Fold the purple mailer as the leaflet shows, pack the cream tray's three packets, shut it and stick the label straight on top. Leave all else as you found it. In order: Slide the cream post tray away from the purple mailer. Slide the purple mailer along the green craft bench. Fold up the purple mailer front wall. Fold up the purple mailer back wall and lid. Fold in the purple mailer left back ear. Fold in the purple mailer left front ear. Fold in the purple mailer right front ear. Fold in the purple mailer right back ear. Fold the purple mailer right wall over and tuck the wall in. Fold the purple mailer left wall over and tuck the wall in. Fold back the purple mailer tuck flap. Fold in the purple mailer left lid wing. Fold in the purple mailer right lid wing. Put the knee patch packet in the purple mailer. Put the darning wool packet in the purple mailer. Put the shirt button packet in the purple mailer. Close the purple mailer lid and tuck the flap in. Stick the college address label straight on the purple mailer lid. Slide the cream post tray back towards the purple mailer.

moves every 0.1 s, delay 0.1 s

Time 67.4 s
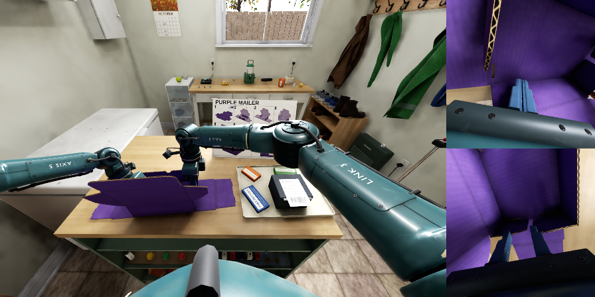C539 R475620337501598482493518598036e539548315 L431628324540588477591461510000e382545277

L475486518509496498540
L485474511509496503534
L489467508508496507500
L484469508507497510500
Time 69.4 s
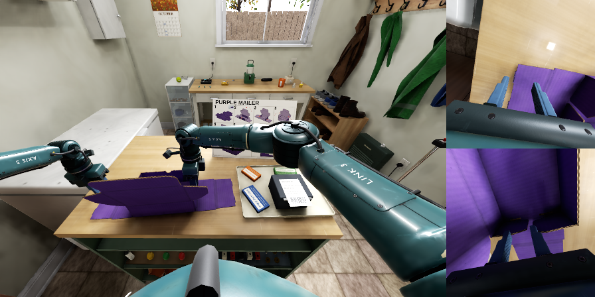C539 R475620337501598482493518598036e539549315 L381629342509600501599491510044e380544274

L502516503
L502516503
L501510502500500501500
L501507501
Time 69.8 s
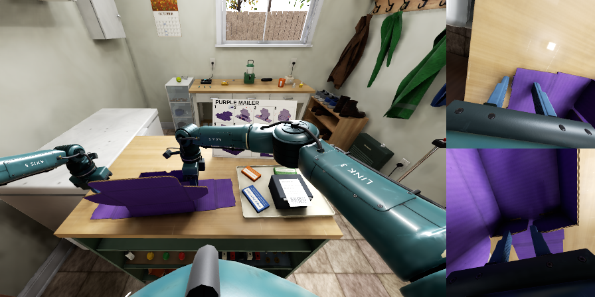C539 R475620337501598482493518598037e539549315 L381634343509600501599491510044e382547275

hold
hold
L506504502
L510502502
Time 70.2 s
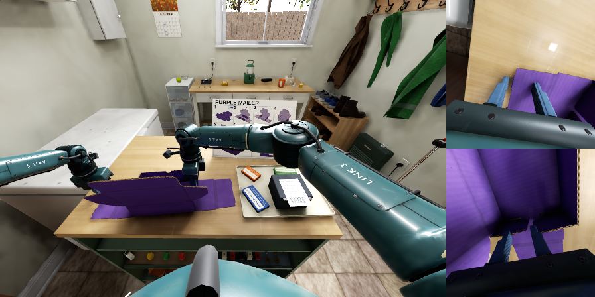C539 R474620337501598482493518598037e539549315 L381634343507600501599493510044e382547276

L510502502
L506502502
hold
hold
L505496502500501495500
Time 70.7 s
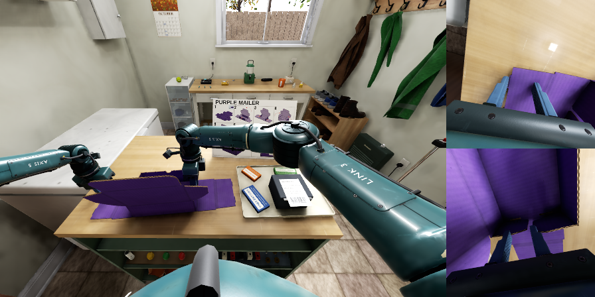C539 R475620337501598482493518598036e540549315 L383634343507600501599493510045e382546276

L505490502501500490500
L506485502504499482500
L506483502508499475500
L507484502512497470500
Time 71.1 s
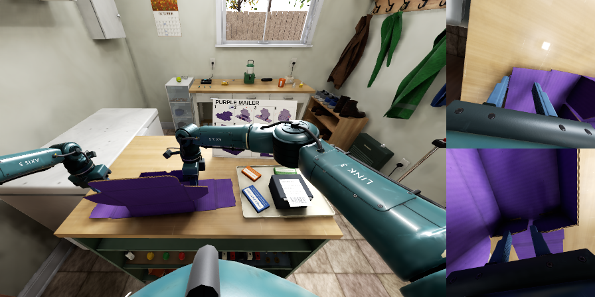C539 R475620337501598482493518598036e540549315 L383631343518598503598481510046e380546273

L507485502514495468500
L508487502514494467500
L510488502513494468500
L516489503510495471500
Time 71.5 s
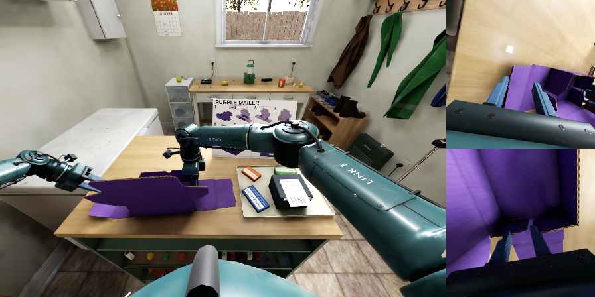C539 R475620337501598482493518598036e540549315 L384624343556580523581442509045e376553265

L519488504507496476500
L520482504503498484500
L520475504501499490500
L522471504501500493500
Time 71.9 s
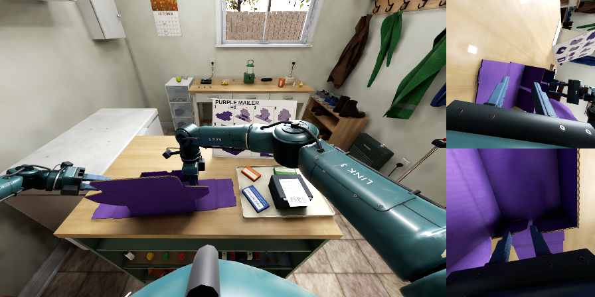C539 R475620337501598482493518598036e540549315 L392618344577554533556417505044e376558262

L524472503501500492500e494487491
L527474504501500491500e495491495
L529478505501500489500
L533484505501500487500
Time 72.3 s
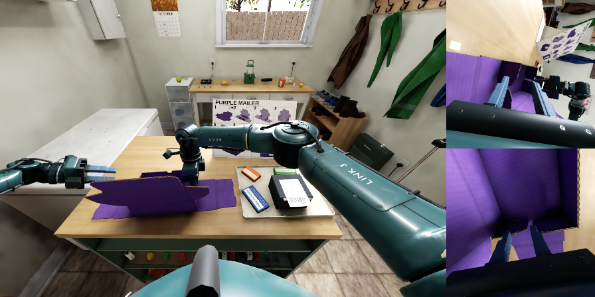C539 R475620337501598482493518598036e539549315 L402606345582545535546411504044e373554258

L534489505501500486500
L535496505501500486500
L533502505501500487500
L521504504
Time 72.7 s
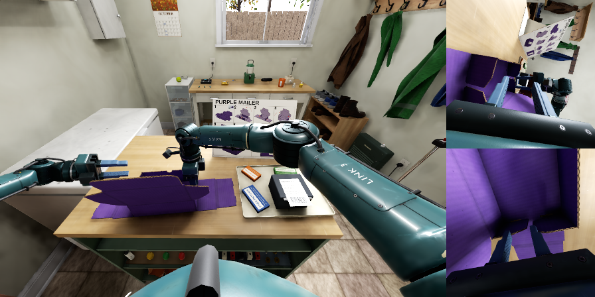C539 R475619337501598482493518598036e539548315 L416601346589528535529404503044e373556258

L507502502500500497500
hold
hold
hold
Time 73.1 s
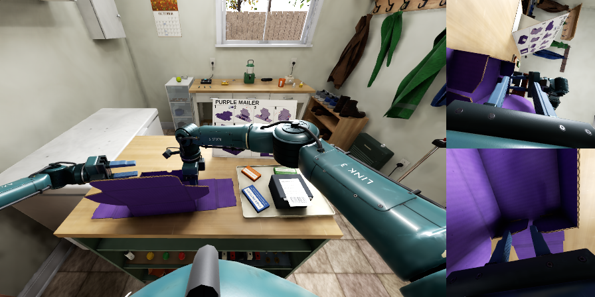C539 R475619337501598482493518598036e539548315 L422601347591521535522402502044e374559259

hold
L480508500498501515500
L460515498496501529500
L449517497496501535500
L450519496495502535500
